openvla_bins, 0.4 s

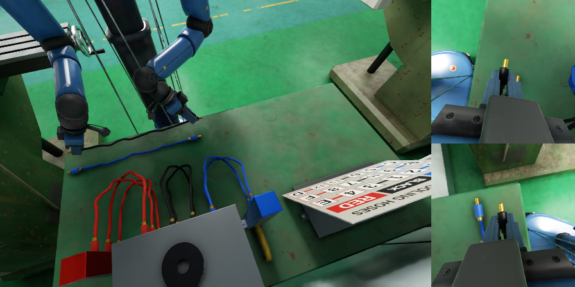R -512 21 709, -44 57 69, -30 -82 49, 16. L -91 -101 756, 57 44 69, 27 69 -67, 15. Base. Camera 667, -4 -50 -87

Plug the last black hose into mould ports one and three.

128 127 127 128 128 128 0 128 127 127 123 128 128 1 128 128 128
